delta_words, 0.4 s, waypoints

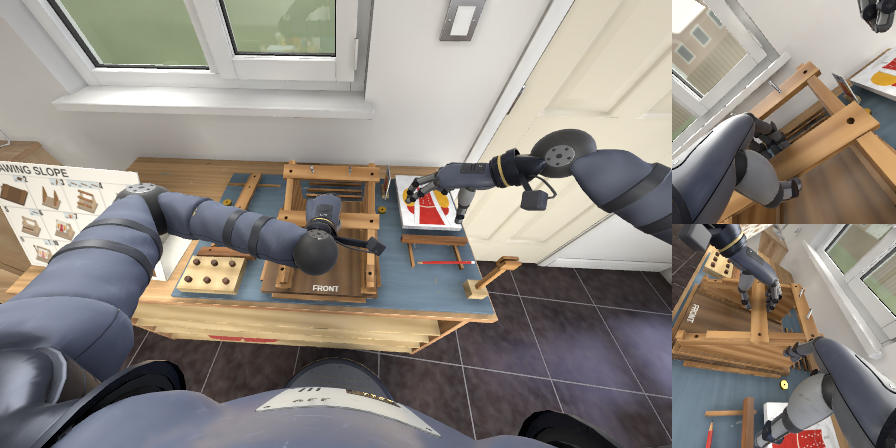R 227 386 347, -12 99 6, -87 -14 47, 96, tips 15 -12 123, 24 106 124, 7 107 125, -10 40 66, -22 39 60. L -8 447 362, 2 91 42, -6 42 -90, 38, tips 15 -20 124, 21 -73 126, 4 -73 125, -13 -74 122, -27 -71 109. Base. Head 6 52. Camera 1377, 0 79 61, 100 0 0

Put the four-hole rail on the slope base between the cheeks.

R right 0t500500500i500500500m500500500r500500500l500500500 L left 3 up 34 near 16 tipaway 0 open 22t500511500i500488500m500489500r501488499l500484500 B500500500
